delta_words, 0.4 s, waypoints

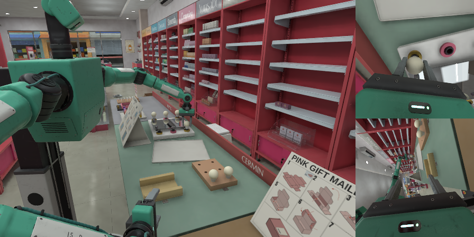R -72 435 523, 18 16 97, 1 99 -16, 74. L 59 532 1511, 0 100 -1, -98 0 19, 44. Base. Camera 618, -1 30 95, 100 2 0

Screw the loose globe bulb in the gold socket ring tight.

R right 0 tipaway 0 L up 2 away 2 cw 46 tipright 1 close 5 B500500500
